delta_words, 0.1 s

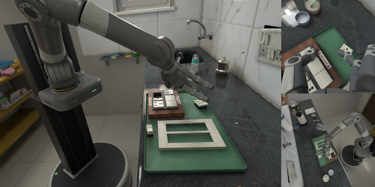R 169 357 692, 42 79 46, 76 -3 -64, 61, tips 0 -43 176, 30 122 159, 0 41 178, -30 123 159. Base. Camera 444, -4 46 88, 100 9 0

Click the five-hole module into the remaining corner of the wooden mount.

R right 12 down 1 near 9 tipnear 2 cw 8 tipleft 2 close 1t500500500i500504496m500500500r500502498
